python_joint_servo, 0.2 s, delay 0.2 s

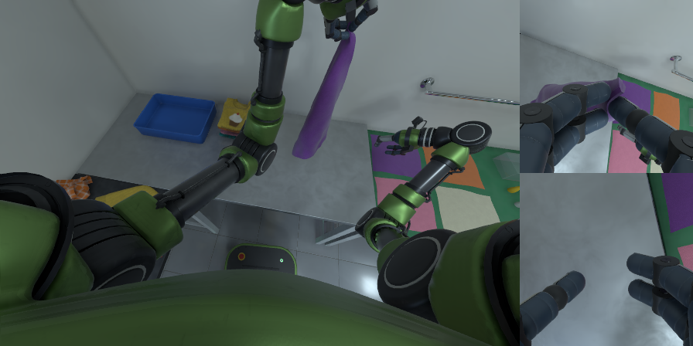R joints 40 26 101 64 -115 94, 565 -450 201, 38 11 -92, -24 -95 -21, 32, tips 0 -25 146, 12 24 146, -12 24 147. L joints -31 59 112 31 -97 140, 587 -150 582, 61 -38 -70, -4 -89 45, 0, tips 0 10 146, 12 -5 147, -12 -5 146. Torso joints 598. Base. Head 5 62. Camera 99 3 784, 46 4 -88, 9 -100 0
right.servo_j([0.698, 0.452, 1.760, 1.120, -2.006, 1.644])
right.gripper.move(0.032)
right.move_thumb(0.000, -0.025, 0.146)
right.move_index(0.012, 0.024, 0.146)
right.move_middle(-0.012, 0.024, 0.147)
left.servo_j([-0.538, 1.022, 1.962, 0.544, -1.686, 2.446])
left.gripper.move(0.000)
left.move_thumb(0.000, 0.010, 0.146)
left.move_index(0.012, -0.005, 0.147)
left.move_middle(-0.012, -0.005, 0.146)
torso.move(0.598)
base.move(0.000, 0.000, 0.000)
head.move(0.089, 1.083)

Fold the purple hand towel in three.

right.move_thumb(0.000, -0.026, 0.145)
right.move_index(0.012, 0.025, 0.146)
right.move_middle(-0.012, 0.025, 0.146)
left.servo_j([-0.535, 1.022, 1.964, 0.547, -1.687, 2.446])
left.move_thumb(0.000, -0.010, 0.136)
left.move_index(0.012, 0.010, 0.140)
left.move_middle(-0.012, 0.008, 0.140)
base.move(0.000, 0.000, 0.001)
